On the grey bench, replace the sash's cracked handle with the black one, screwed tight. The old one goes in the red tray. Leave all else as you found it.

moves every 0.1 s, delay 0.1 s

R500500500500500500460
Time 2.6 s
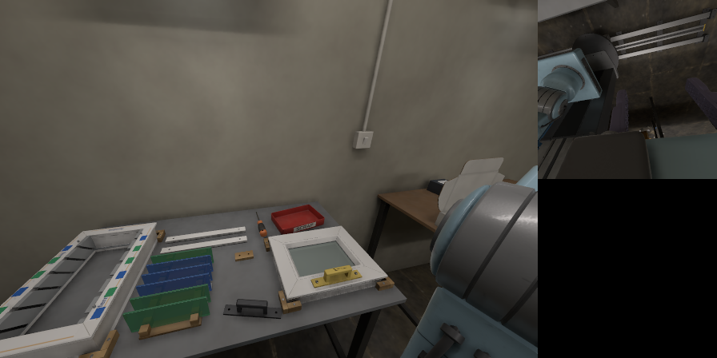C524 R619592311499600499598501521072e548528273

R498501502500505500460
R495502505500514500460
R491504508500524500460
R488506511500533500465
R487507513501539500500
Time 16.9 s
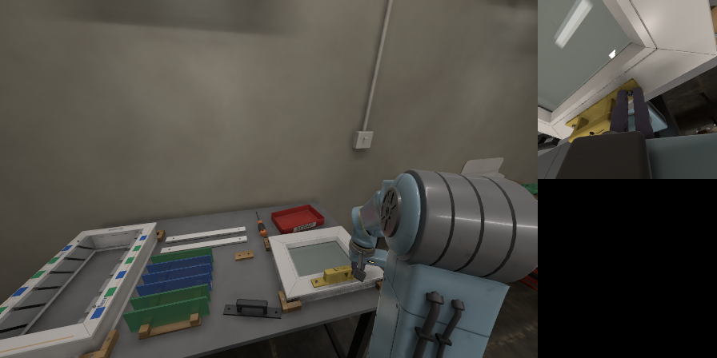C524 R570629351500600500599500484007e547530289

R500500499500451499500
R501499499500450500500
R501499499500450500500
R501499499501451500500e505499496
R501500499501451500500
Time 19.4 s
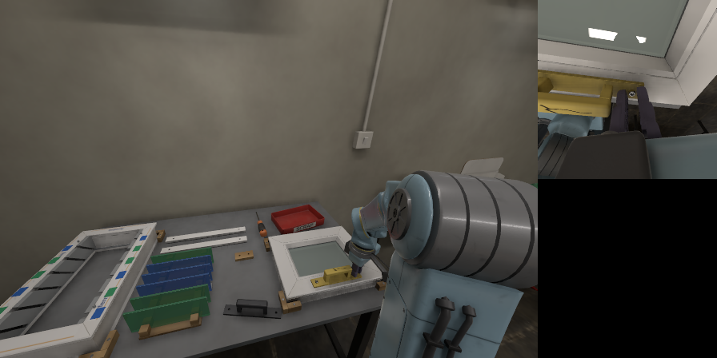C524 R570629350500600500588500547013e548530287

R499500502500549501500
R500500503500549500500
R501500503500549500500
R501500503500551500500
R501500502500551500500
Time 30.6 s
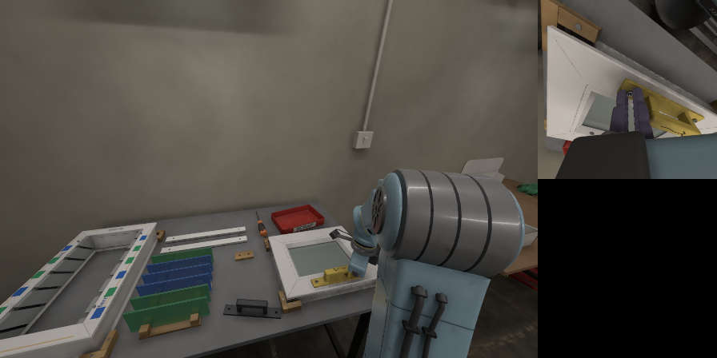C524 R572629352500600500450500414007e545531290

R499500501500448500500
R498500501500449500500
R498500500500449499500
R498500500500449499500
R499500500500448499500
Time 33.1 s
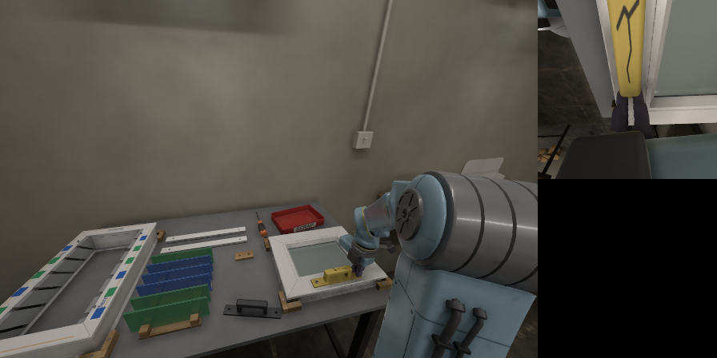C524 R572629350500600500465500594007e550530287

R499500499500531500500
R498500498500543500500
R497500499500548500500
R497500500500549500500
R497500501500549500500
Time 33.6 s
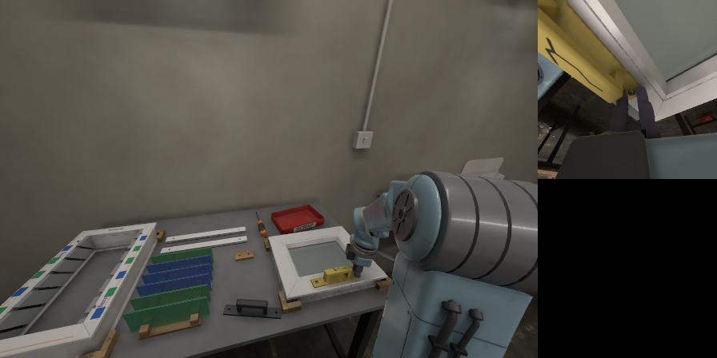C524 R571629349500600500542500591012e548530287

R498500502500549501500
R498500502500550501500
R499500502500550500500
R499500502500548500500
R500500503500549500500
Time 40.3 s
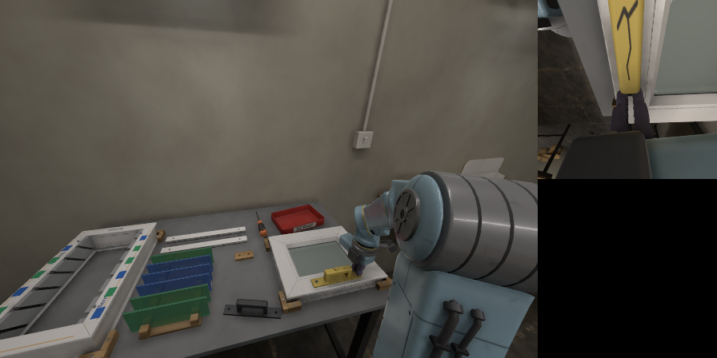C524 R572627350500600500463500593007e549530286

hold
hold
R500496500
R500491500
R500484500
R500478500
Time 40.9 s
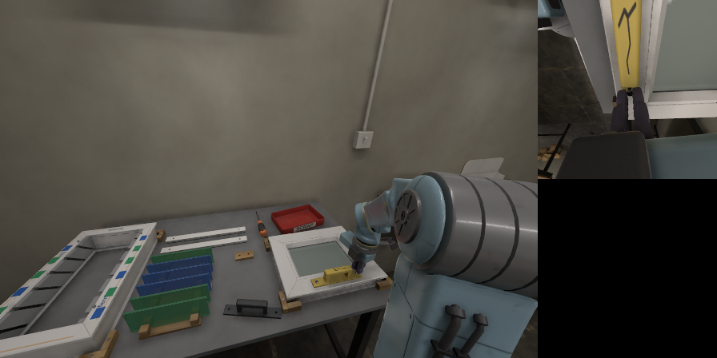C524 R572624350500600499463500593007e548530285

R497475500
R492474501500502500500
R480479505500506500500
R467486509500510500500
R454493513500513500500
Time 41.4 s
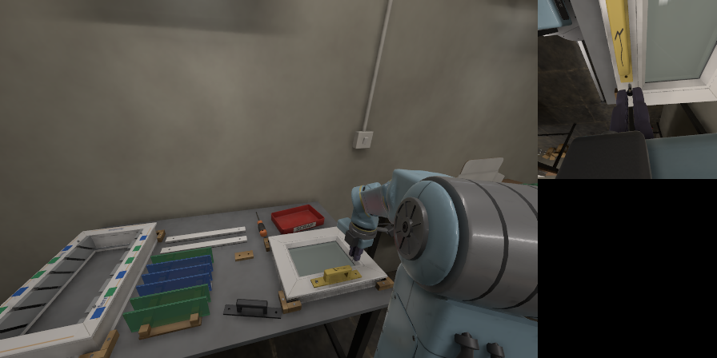C524 R566612352500600500470500595007e545529280

R446498515500515500500
R440500516500517501500
R442500515500518501500
R442500515500519501500
R441501516500521501500e498504521
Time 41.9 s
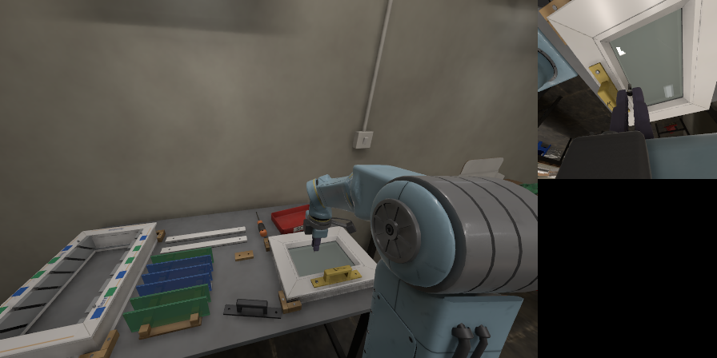C524 R532611361500600499503501600007e541529286

R443500515501526500500
R448499514501529501500
R446500514500532501500
R449500514499534501500
R448500515500536501500
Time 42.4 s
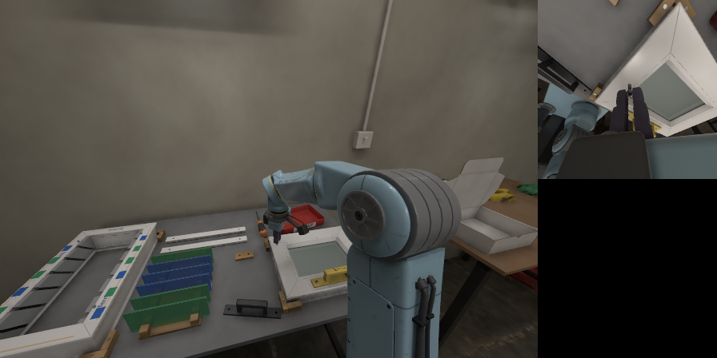C524 R505611368500600500550500587007e538532296

R447500515500537500500
R446503515500537500500
R453508514500533501500
R464515510500526501500
R476526507500517501500
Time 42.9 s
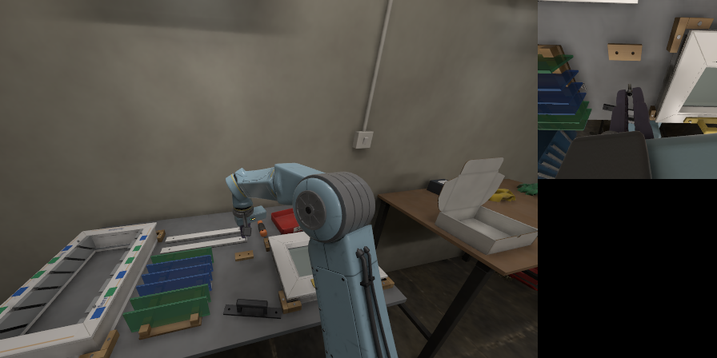C524 R477614377500600500593500536007e523540313

R487531504500510500500
R495529502500504500500
R499523500
R501516500
R501510500
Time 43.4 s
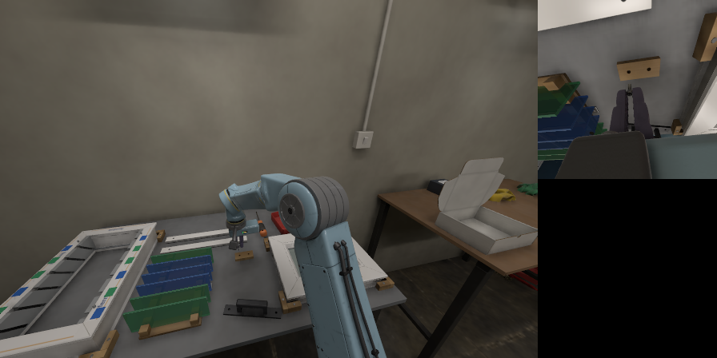C524 R474628378500600500596500528007e520544318

hold
R500500500
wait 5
R499504501
R499508503
R499509503
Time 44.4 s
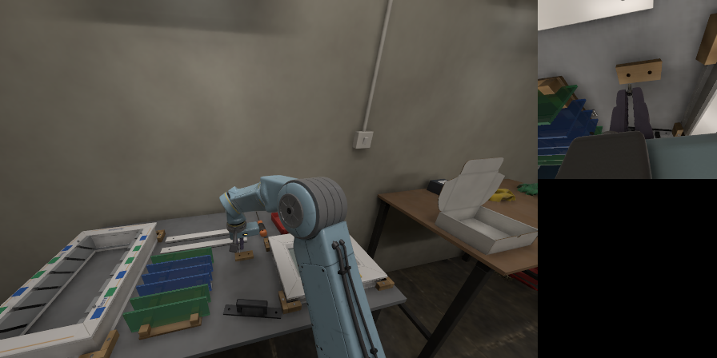C524 R473630378500600500596500528007e519545320

R499506502
R499503501
hold
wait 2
R500501500
R500503500
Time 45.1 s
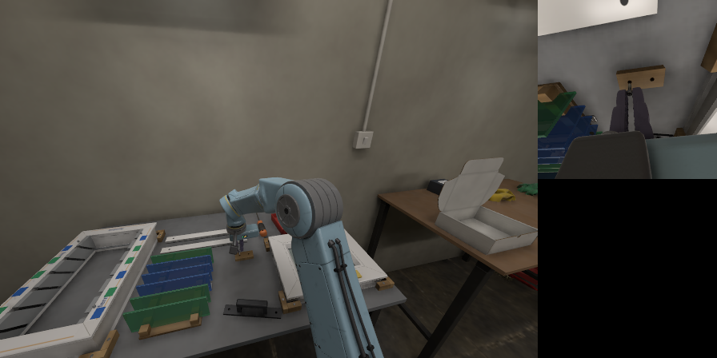C524 R473633379500600500596500528007e519546321

R500505500
R500505500
R500505500
R500505500
R500505500
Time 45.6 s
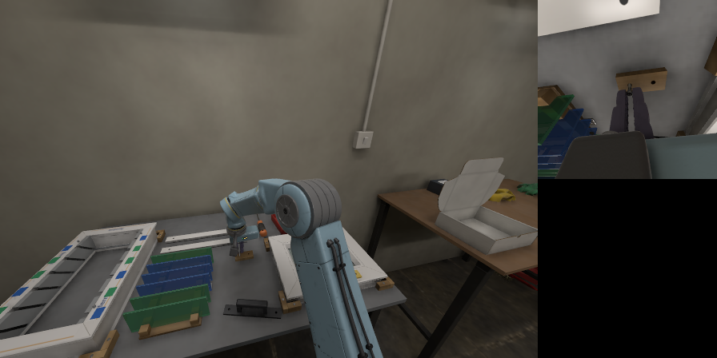C524 R473635379500600500596500528007e518547322

R500505500
R500506500
R500505500
R500500500
hold
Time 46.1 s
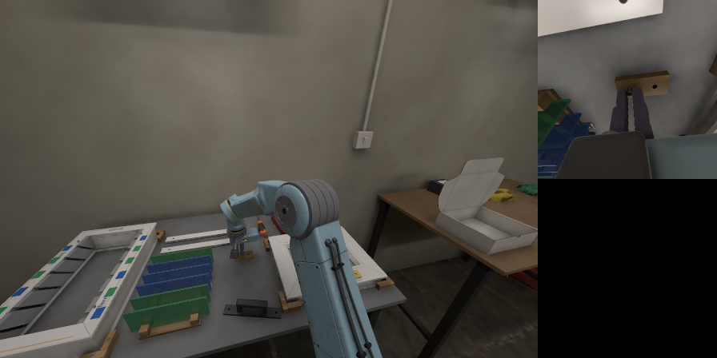C524 R473637379500600500596500528007e518547322

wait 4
R500500500500500500510
R500500500500500500505
hold
hold
hold
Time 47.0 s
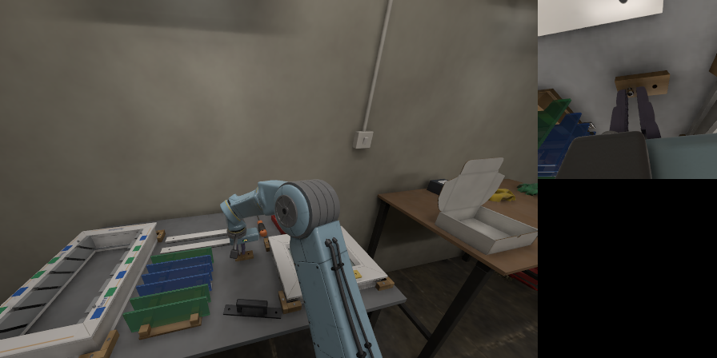C524 R473637379500600500596500528012e518547322

R499500500
R498499499
R498492499
R499480500
R502467499500502500500
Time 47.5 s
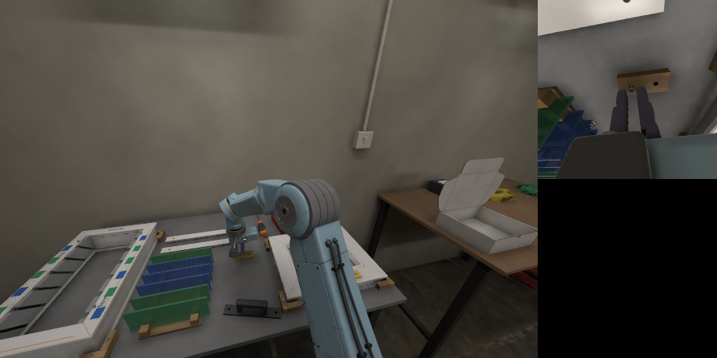C524 R472633379500600500596500528012e518546321

R506458497500504500500
R514462493500511500500
R523471489500520500500
R535484483499530500500
R547493477499539500500
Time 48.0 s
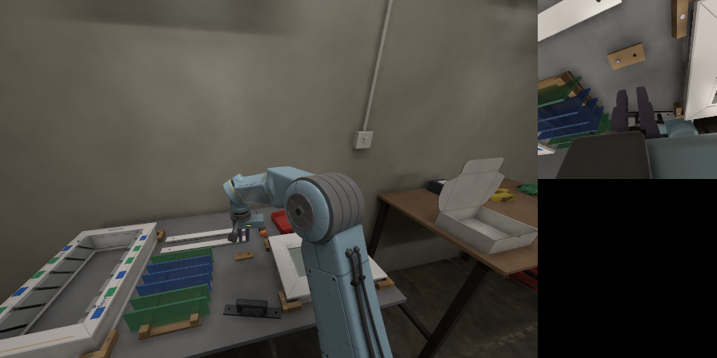C524 R482616374500600500600500498012e524538308

R553498474500546500500
R553500475500549500500
R547501478500549500500
R540501482499550500500
R533500485499550500500
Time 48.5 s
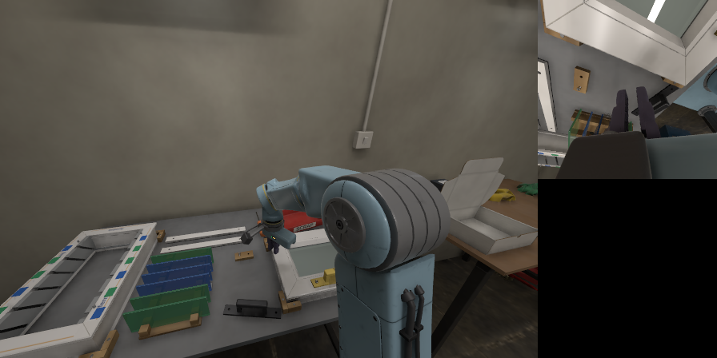C524 R508615361500600500560500420012e532531290

R530500487500550500500
R528500487500550500500
R527500488499549500500
R527500487500549500500
R528500485500549500500
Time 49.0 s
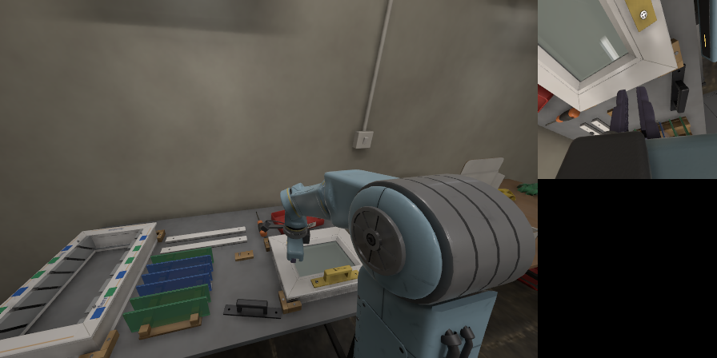C524 R524615354500600500470500405012e536529281

R527500485500549501500
R527500486500549501500
R524501487500544500500
R519504489500537500500
R514508492500527500500
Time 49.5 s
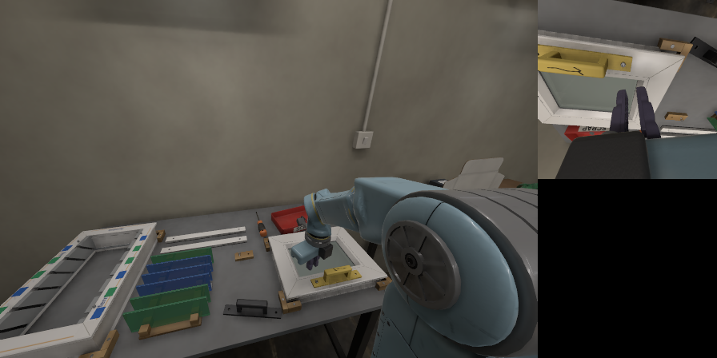C524 R537616346500600500409500458012e539528273

R509513494500518500500
R504515497500509500500
R502513499500503500500
R501508500
hold
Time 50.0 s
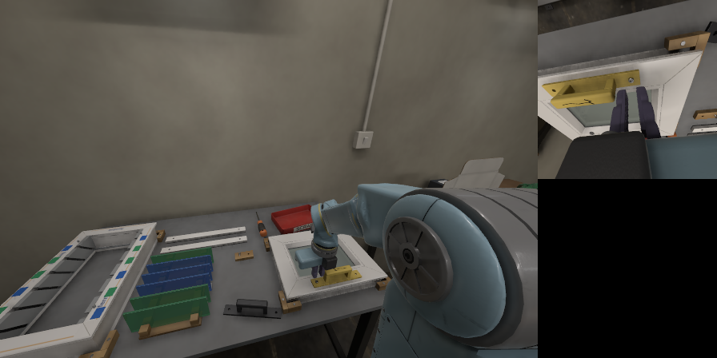C524 R540622344500600500403500475012e539528275

hold
hold
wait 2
R500508500500503500500
R500516499500506500500
R500517499
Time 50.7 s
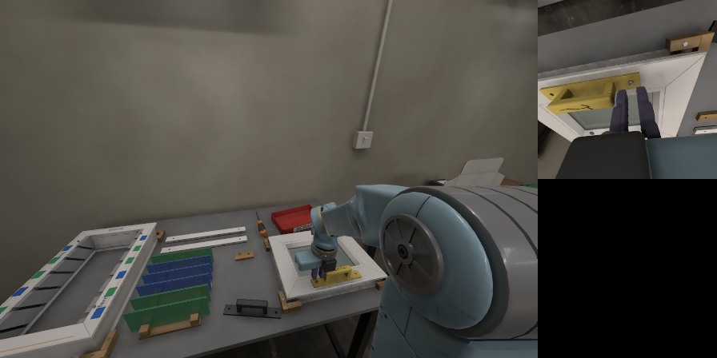C524 R540626344500600500402500479012e539528277

R500512499500502500500
R499507500
R498502500
hold
hold
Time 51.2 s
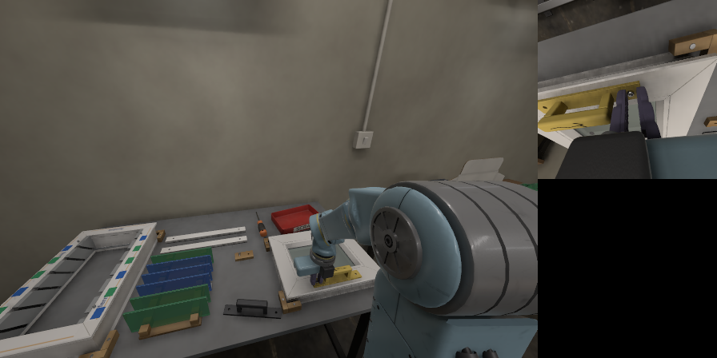C524 R539629344500600500402500481012e538528279

R499500500500492500488
R499500500500483500500
R499500501500469500500
R498500501500457500500
R498500501500451500500
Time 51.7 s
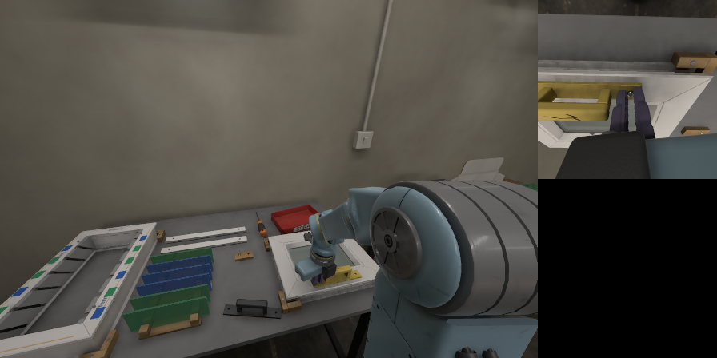C524 R539629344500600500414500449008e538528279

R498500501500449499500
R498500501500450499500
R498500501499450500500
R497501500499451500500
R497501500500451499500
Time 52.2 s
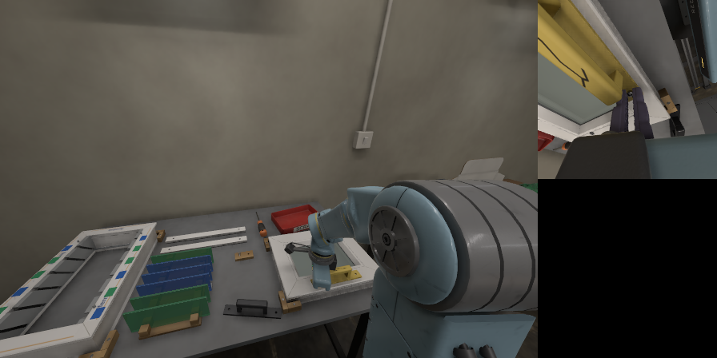C524 R538629345500600500499500400007e538528280

R497501500500451499500
R497501499500451500500
R498501499500451500500
R498501498500451500500
R498501498500451500500
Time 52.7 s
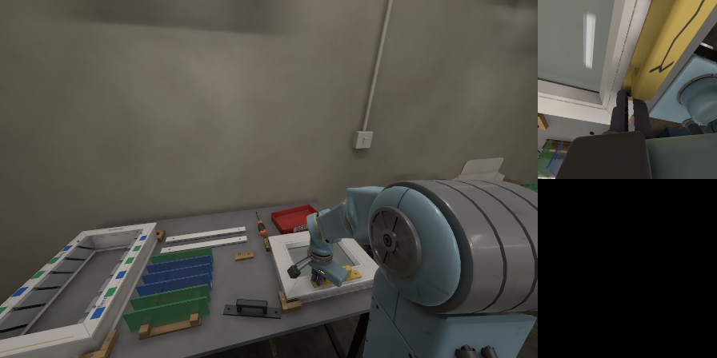C524 R538629345500600500573500432007e538528280

R498501498500450500500
R499501498500451499500
R499501498500450499500
R499501498500451500500
R500501497500450500500
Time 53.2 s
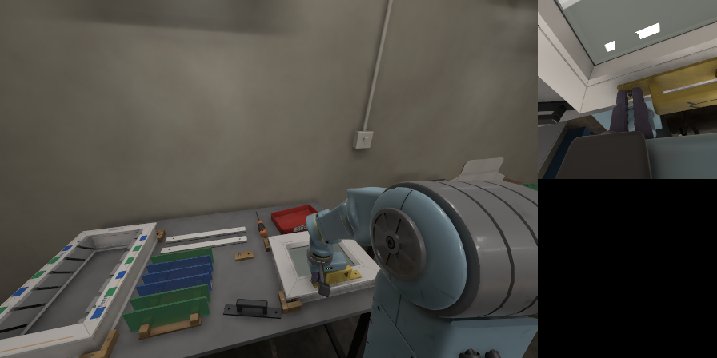C524 R537629344500600500598500519007e538528279

R500501498500451500500
R500501498500450500500
R501501498500450499500
R501501498500450499500
R501501499500451500500
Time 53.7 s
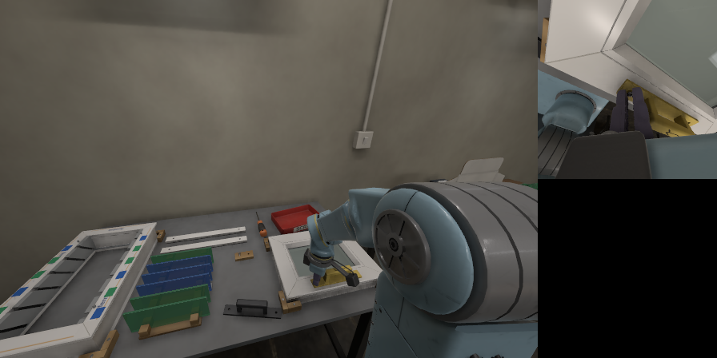C524 R538629343500600500544500590007e539528278

R501501499500451500500
R501501499500451500500
R502501500500451500500
R502501500500452500500
R501501500500456499500
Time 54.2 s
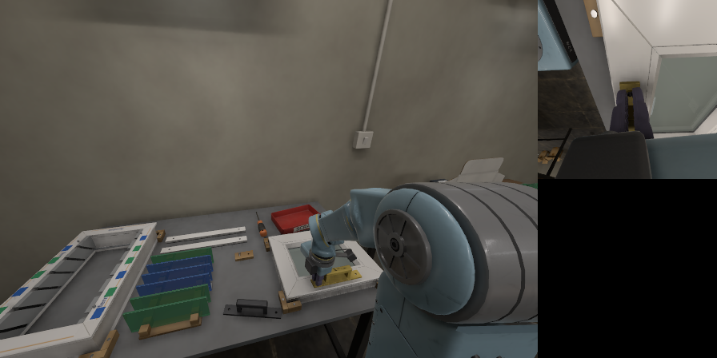C524 R539629343500600500454500589007e539528278

R501501500500469499500
R500501500500487500500
hold
hold
R500501499499507500510
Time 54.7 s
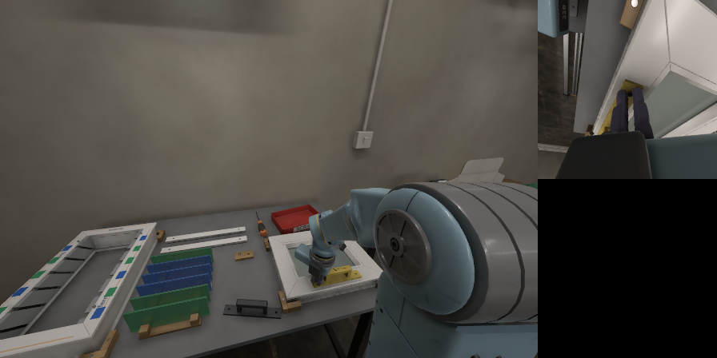C524 R539629343500600500425500567007e539528278

R500501499499517500505
R500501498500531501500
R499501497500543501500
R498501497500548500500
R498500499500548500500
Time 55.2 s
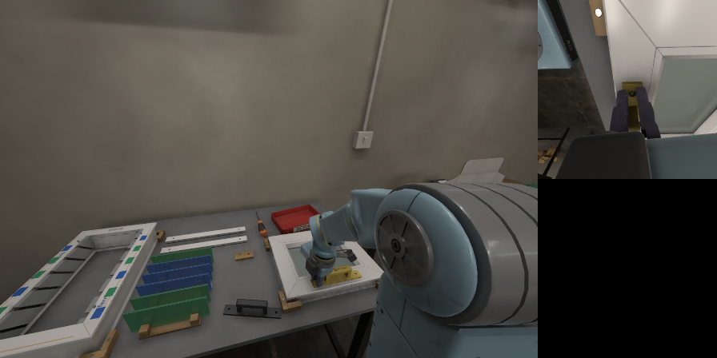C524 R538629342500600500469500595012e539528278

R498500500500548500500
R498500501500547500500
R497500501500548501500
R497500501500548501500
R498500502500549500500
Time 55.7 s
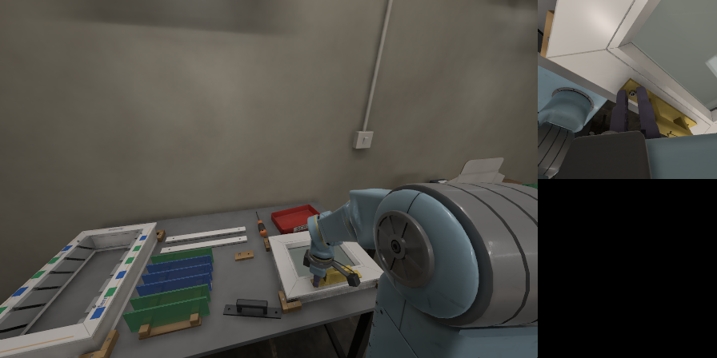C524 R537629342499600500555500583012e539528278

R498500503500550500500
R499500502500549500500
R499500502500548500500
R499500503500550501500
R500500503500550501500
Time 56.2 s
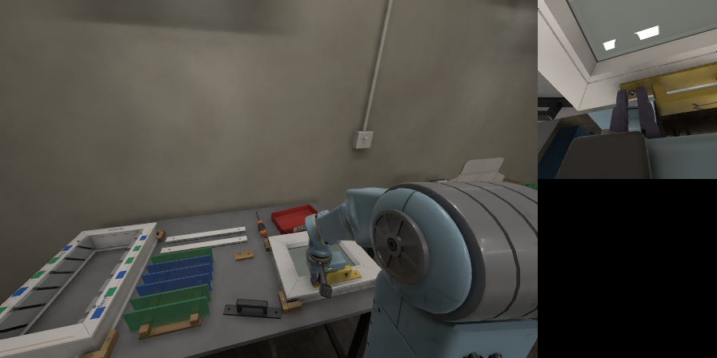C524 R536629344500600500600500507012e538528278

R501500503500550500500
R501500502500549500500
R501500502500548501500
R502500502500549501500
R503500502500550501500
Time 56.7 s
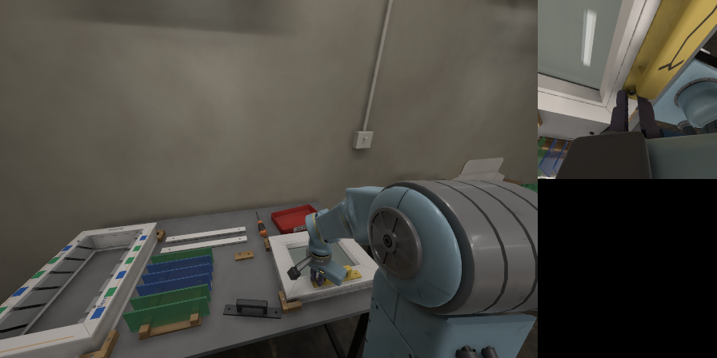C524 R537629345500600500557500418012e538528280

R503500501500550501500
R502500500500550501500
R502500500499549500500
R503500500499548500500
R503500500500550501500
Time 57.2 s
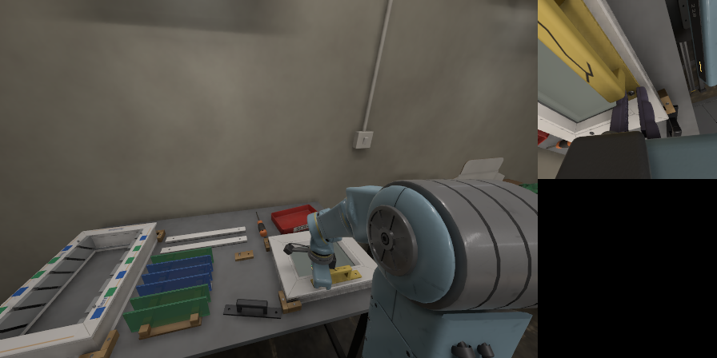C524 R538629345500600500477500403012e538528280

R503500498501549501500
R502500498500548500500
R501500498500547500500
R500500498500544500500
R499500497500535501500
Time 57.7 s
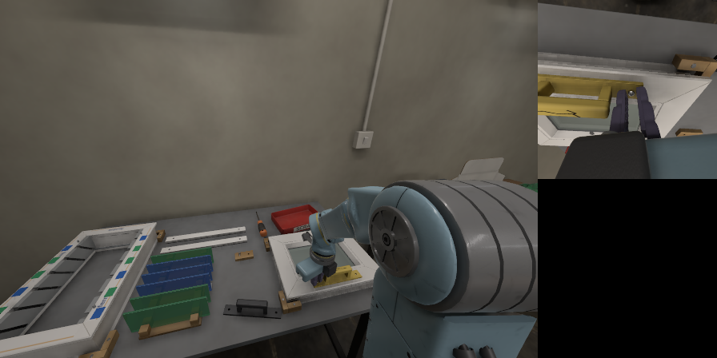C524 R539629345500600500406500465012e538528279

R499500499500518501500
R500500499
hold
hold
R499500500500492500488
R499500500500483500500
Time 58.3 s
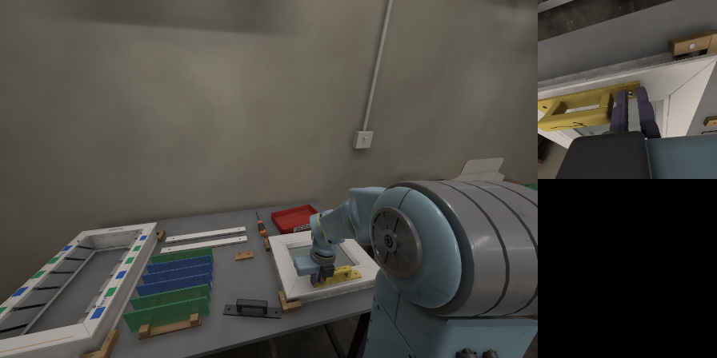C524 R539629344500600500402500481012e538528279

R499500501500470499500
R498500501500457499500
R498500501500451500500
R498500501500450500500
R498500501500450500500
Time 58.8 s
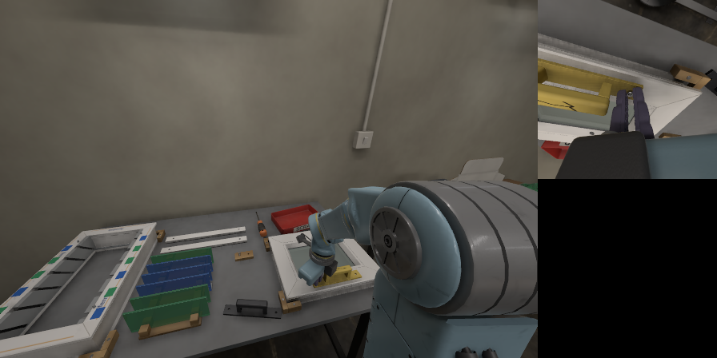C524 R539629345500600500431500428007e538528279

R498500501500450499500
R497500500500450499500
R497500500500451499500
R497500499500450500500
R498500499500451500500
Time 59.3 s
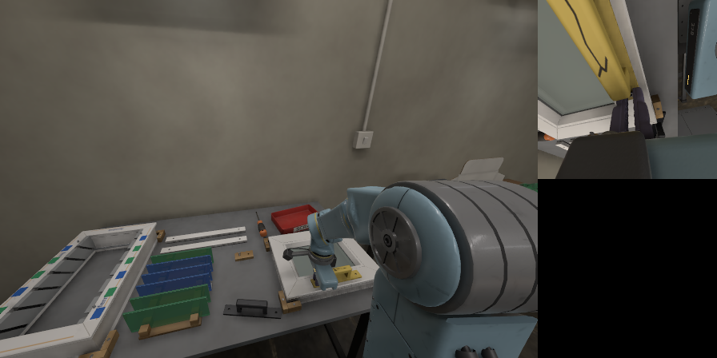C524 R538629345500600500518500402007e538528279

R498500499500450499500
R498500498500450499500
R498500498500451499500
R499500498500451499500
R499500498500451500500
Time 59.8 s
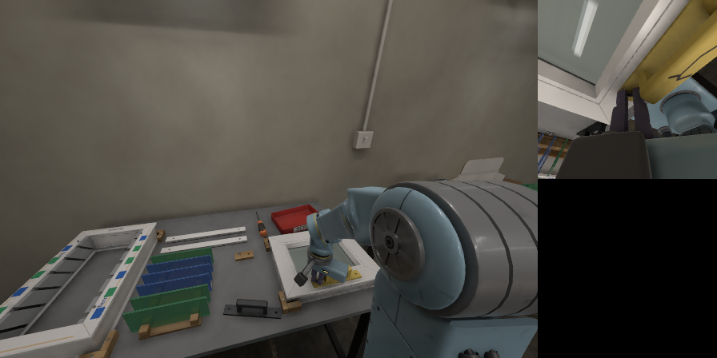C524 R537629344500600500593500463007e538528279

R499500498500450500500
R500500498500450499500
R500500498500451499500
R500500498500451499500
R501500498500451499500
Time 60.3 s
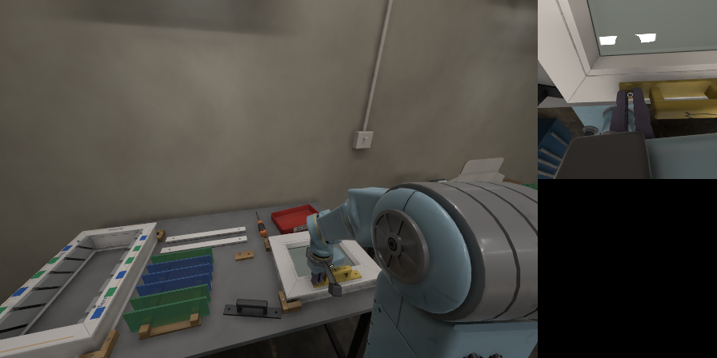C524 R537629344500600500585500553007e539528278

R501501498500451500500
R501501498500451500500
R501500499500451499500
R502500499500450499500
R502500500500451500500
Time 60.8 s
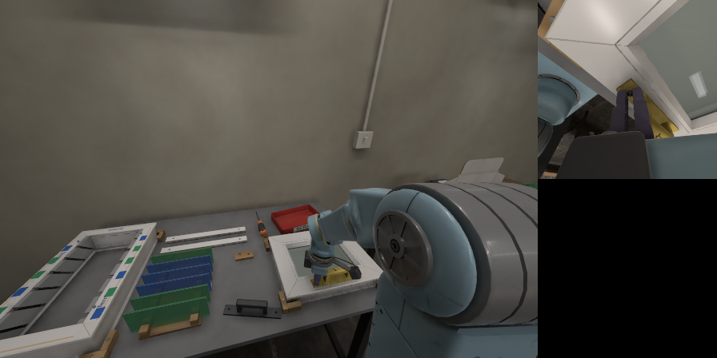C524 R538629343500600500508500600007e539528278

R502500500500451500500
R502500500500452500500
R501500500500456499500
R501500500500470499500
R500501500500486500500
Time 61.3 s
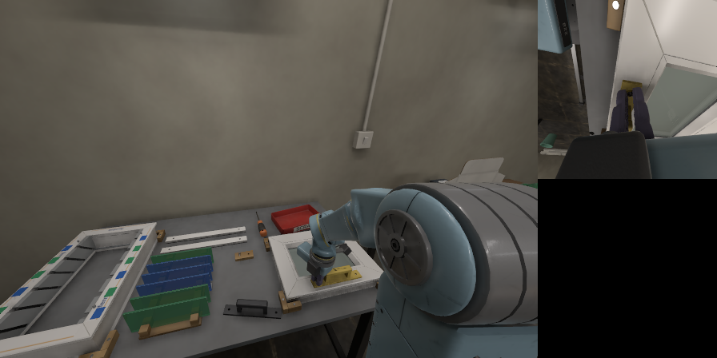C524 R539629343500600500430500571007e539528278

hold
hold
R500501499499507500510
R500501499499517500505
R500501498500532501500
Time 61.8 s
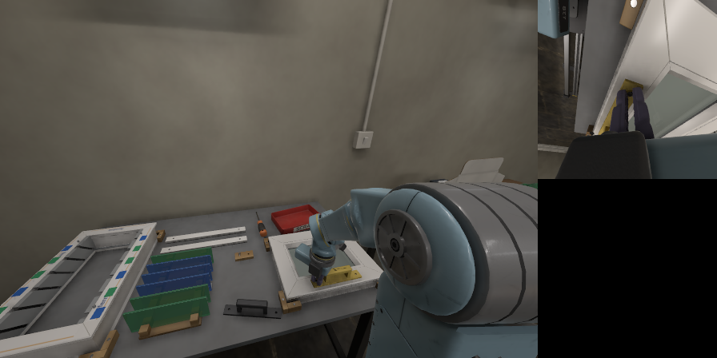C524 R539629343500600500428500569007e539528278

R499501497500544501500
R498500498500549500500
R498500500500548500500
R498500500500546500500
R497500500500547500500
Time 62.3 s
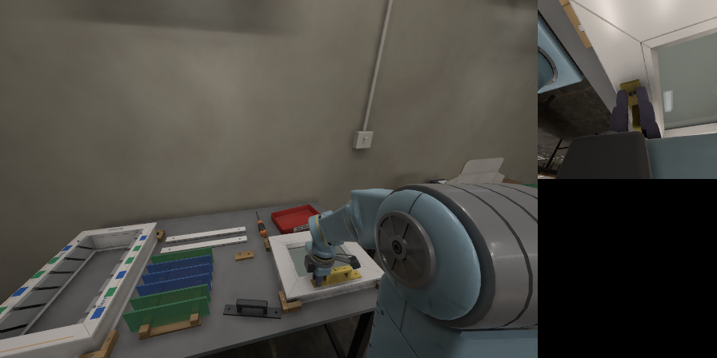C524 R538629342500600500496500600012e539528277

R497500501500548500500
R498500502500549501500
R498500502500549501500
R498500502500549500500
R498500502500550500500
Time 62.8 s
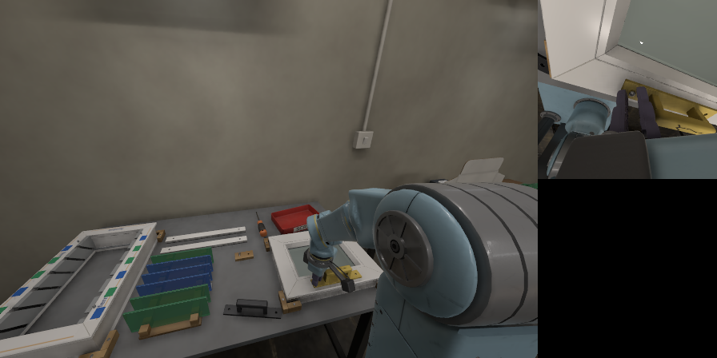C524 R537629343500600500575500566012e539528278

R499500502500548501500
R500500503500549501500
R500500503500549500500
R501500502500549500500
R501500502500549501500
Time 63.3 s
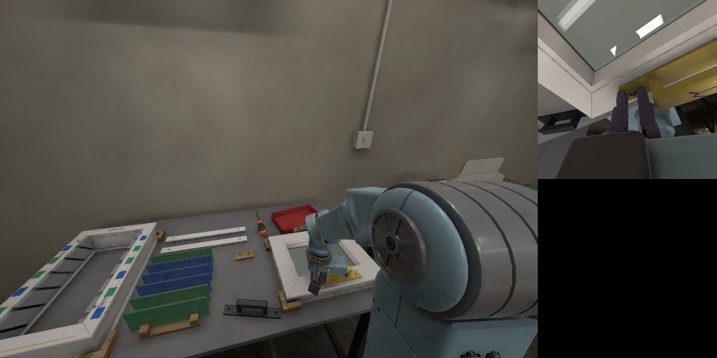C524 R536629344500600501595500469012e538528279

R502500503500550501500
R502500502499549500500
R502500501499549501500
R502500501500548501500
R503500501500549500500
